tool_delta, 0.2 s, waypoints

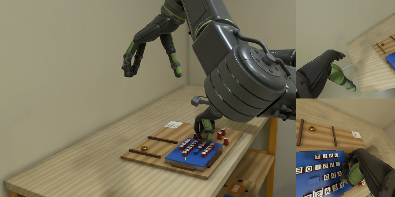R 175 476 1062, -7 99 -11, -36 8 93, 11, tips 17 28 107, 18 64 107, 6 44 64, -9 41 57, -21 40 52. L 8 146 743, 0 100 0, 91 0 -41, 96, tips 15 12 123, 21 -106 124, 4 -106 125, -13 -107 122, -28 -104 102. Base. Camera 515, -1 27 96, 100 5 0

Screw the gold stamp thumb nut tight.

R500500501500500456506t500496500i500503500m500500500l500500500 L500500500 B500500500
